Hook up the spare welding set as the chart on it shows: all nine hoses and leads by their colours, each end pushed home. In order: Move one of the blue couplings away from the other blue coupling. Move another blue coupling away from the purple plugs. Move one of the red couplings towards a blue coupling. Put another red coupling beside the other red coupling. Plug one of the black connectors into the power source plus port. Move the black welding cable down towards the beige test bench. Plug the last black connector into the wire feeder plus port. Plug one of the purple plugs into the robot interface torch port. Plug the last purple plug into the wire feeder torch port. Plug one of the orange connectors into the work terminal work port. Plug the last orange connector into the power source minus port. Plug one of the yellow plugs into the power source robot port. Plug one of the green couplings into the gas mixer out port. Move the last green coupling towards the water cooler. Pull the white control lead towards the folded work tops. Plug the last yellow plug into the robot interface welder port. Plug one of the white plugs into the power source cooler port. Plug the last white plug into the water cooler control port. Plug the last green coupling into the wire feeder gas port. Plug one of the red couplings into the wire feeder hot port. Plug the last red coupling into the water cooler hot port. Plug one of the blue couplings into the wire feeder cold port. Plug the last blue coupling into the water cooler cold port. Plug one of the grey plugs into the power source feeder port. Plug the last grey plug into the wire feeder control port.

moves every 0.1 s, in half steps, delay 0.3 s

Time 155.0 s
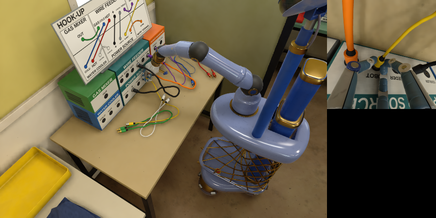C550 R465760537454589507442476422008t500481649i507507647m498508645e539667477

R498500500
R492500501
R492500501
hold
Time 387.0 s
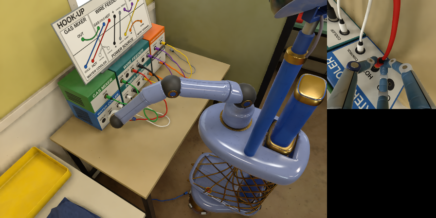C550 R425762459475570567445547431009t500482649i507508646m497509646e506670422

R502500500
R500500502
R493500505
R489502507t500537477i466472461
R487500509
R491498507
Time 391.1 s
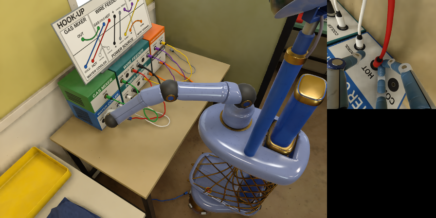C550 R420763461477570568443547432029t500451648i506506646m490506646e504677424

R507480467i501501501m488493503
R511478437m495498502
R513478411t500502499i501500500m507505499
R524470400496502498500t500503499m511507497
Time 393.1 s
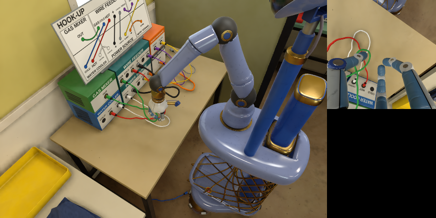C550 R491730431497600506447503415028t500456647i510506646m490505647e556616439

hold
hold
hold
R500500502
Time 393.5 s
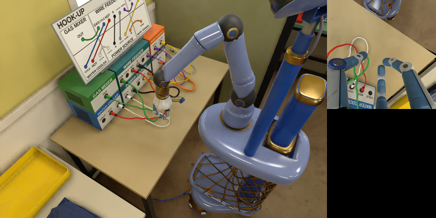C550 R496728431499600500448500415028t500456647i510506646m490505647e559615439

hold
hold
hold
B497500500
B489500500
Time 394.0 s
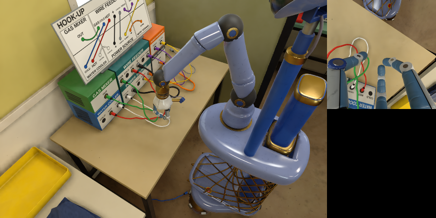C550 R496728431500600500447500415028t500456647i510506646m490505647e559615440

B477500500
B465500500
B456500500
B448501501
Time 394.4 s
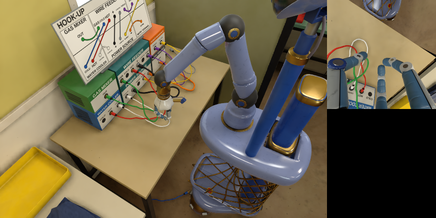C550 R497728430500600500447500415028t500456647i510506646m490505647e561615439

B441501501
B437500500
R502498500 B436500500
B437500500
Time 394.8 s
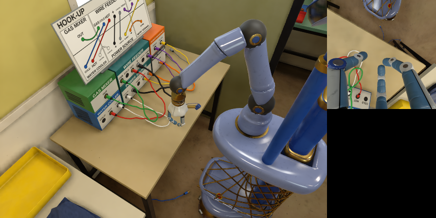C550 R516728419500600500448500415028t500456647i510506646m490505647e577615429

B441500500
B447500501
B455500501
B466500500
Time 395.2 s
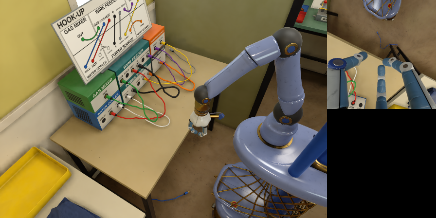C550 R540728404500600500448500415028t500456647i510506646m490505647e600615415

B477500500
B489500500
hold
hold
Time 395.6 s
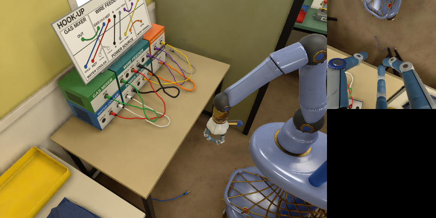C550 R554728396500600500448500415028t500456647i510506646m490505647e617615404

hold
hold
hold
hold
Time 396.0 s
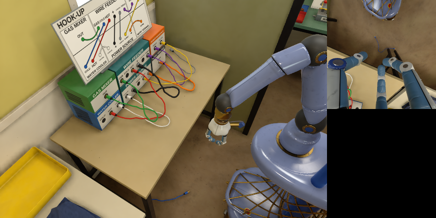C550 R556728395500600500448500415028t500456647i510506646m490505647e620615403

B502506500
B507519500
B512533500
B516543500
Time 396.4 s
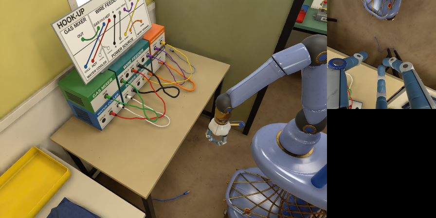C550 R556728395500600500448500415028t500456647i510506646m490505647e620615403

B518547500
B517545500
B514538499
B510527499
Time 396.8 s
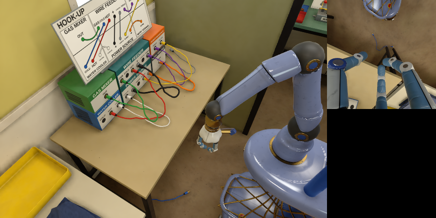C550 R546728386500600500448500415028t500456647i510506646m490505647e609615394

hold
hold
hold
hold
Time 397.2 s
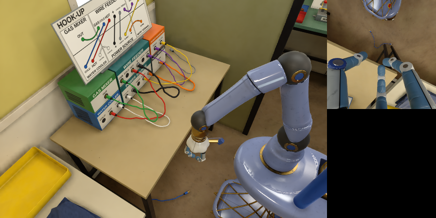C550 R531728375500600500448500415028t500456647i510506646m490505647e595615384

hold
hold
hold
R500504500
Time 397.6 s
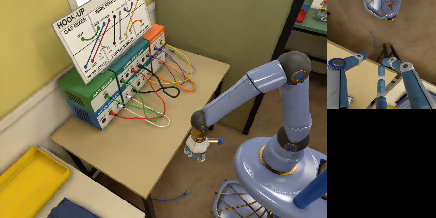C550 R531728375500600500448500415028t500456647i510506646m490505647e595615383

R500508500e500510500
R500516500e502518500
R500522500e502524498
R500528500e500528500
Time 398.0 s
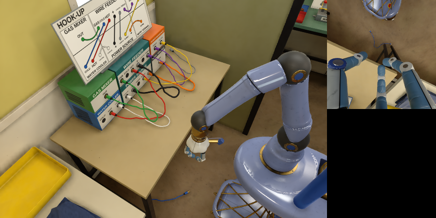C550 R532729375500600500448500415028t500456647i510506646m490505647e595615383

R500534500e500534500
R500540500e500540500
R500544500e498542500
R500550500e494542501
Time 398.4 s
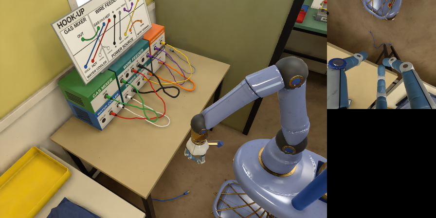C550 R532734375500600500448500415028t500456647i510506646m490505647e595620383

R500548500e496542504
R500544500e500542502
R502538500e502540500
R502538500e502540498
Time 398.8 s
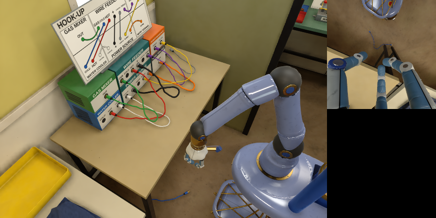C550 R532745375500600500448500415028t500456647i510506646m490505647e594629384

R500540500e500540500
R500542500e498542500
R500538502e502540500
R500540500e500540500
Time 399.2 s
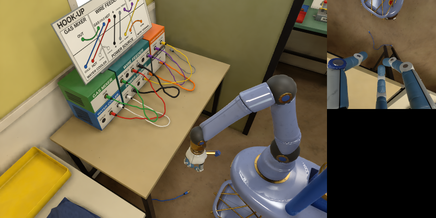C550 R532754375500600500448500415028t500456647i510506646m490505647e594638384

R500538500e500540500
R500538500e502540500
R500540500e500542500
R500542500e500542500
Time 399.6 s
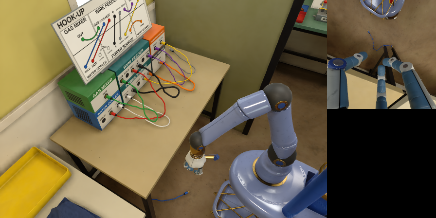C550 R532763375500600500448500415028t500456647i510506646m490505647e594647384

R500544500e500542500
R500542500e500542500
R500538500e502540498
R500540500e500540500
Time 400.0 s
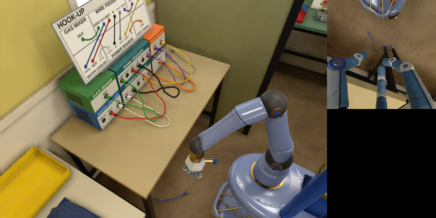C550 R532772375500600500448500415028t500456647i510506646m490505647e594656384

R500542500e498540500
R500540500e500540500
R500538500e502540500
R500538500e502540500
